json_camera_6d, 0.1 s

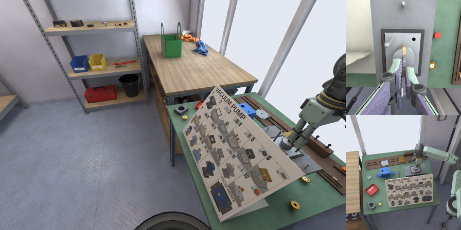R 408 80 465, 0 74 67, 96 -18 20, 4. Base. Head 0 42. Camera 585, 0 -74 -67
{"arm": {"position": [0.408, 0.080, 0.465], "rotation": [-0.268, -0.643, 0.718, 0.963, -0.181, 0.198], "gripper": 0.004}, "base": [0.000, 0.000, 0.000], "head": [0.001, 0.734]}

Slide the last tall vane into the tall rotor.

{"arm": {"position": [0.408, 0.088, 0.474], "rotation": [-0.268, -0.642, 0.718, 0.963, -0.181, 0.198], "gripper": 0.000}, "base": [0.000, 0.000, 0.000], "head": [0.000, 0.734]}
